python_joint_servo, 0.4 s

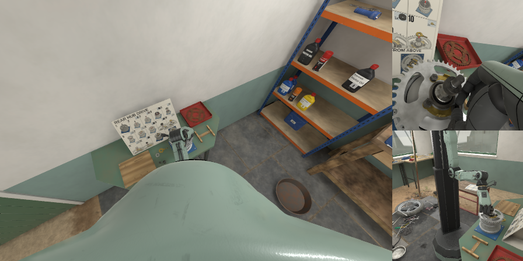R joints -11 0 105 -18 -78 35, 551 49 144, -8 3 -100, 91 -40 -8, 0, tips 22 41 129, 24 68 131, 8 52 89, -13 48 79. Torso joints 827. Base. Head -3 58. Camera 98 -4 992, 53 -3 -85, -5 -100 0
arm.servo_j([-0.196, -0.004, 1.827, -0.320, -1.357, 0.604])
arm.gripper.move(0.000)
arm.move_thumb(0.022, 0.041, 0.129)
arm.move_index(0.024, 0.068, 0.131)
arm.move_middle(0.008, 0.052, 0.089)
arm.move_ring(-0.013, 0.048, 0.079)
torso.move(0.827)
base.move(0.000, 0.000, 0.000)
head.move(-0.055, 1.013)

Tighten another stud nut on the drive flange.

arm.servo_j([-0.269, 0.042, 1.774, -0.471, -1.502, 0.968])
arm.move_thumb(0.023, 0.050, 0.125)
arm.move_index(0.026, 0.061, 0.127)
arm.move_middle(0.008, 0.052, 0.085)
arm.move_ring(-0.013, 0.048, 0.075)
